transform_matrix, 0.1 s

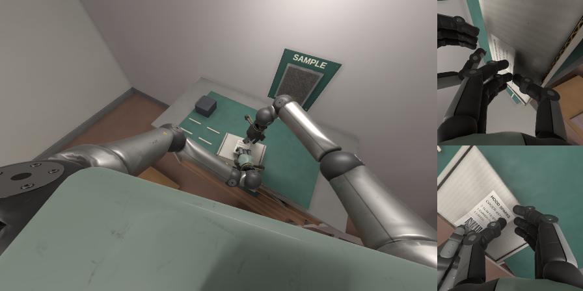R 588 -28 134, 11 11 -99, 76 -65 1, 12, tips 0 -16 145, 23 14 147, 0 14 146, -23 15 147. L 498 5 116, 75 28 -60, -65 13 -75, 0, tips 0 13 139, 23 -11 147, 0 -2 144, -23 -11 147. Base. Head 16 60. Camera 120 18 826, 48 14 -86, 28 -96 0
right matrix: 0.636 0.764 0.108 0.588 0.756 -0.645 0.111 -0.028 0.155 0.011 -0.988 0.134; gripper: 0.012; thumb: 0.000 -0.016 0.145; index: 0.023 0.014 0.147; middle: 0.000 0.014 0.146; ring: -0.023 0.015 0.147
left matrix: 0.134 -0.650 0.748 0.498 -0.951 0.127 0.281 0.005 -0.277 -0.749 -0.602 0.116; gripper: 0.000; thumb: 0.000 0.013 0.139; index: 0.023 -0.011 0.147; middle: 0.000 -0.002 0.144; ring: -0.023 -0.011 0.147
base: 0.000 0.000 0.000
head: 0.282 1.041

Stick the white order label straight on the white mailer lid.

right matrix: 0.633 0.770 0.073 0.590 0.773 -0.634 -0.010 -0.014 0.038 0.063 -0.997 0.130; thumb: 0.000 -0.015 0.145
left matrix: 0.134 -0.650 0.748 0.499 -0.952 0.126 0.280 0.006 -0.277 -0.750 -0.601 0.115; thumb: 0.000 0.011 0.139; middle: 0.000 0.000 0.143
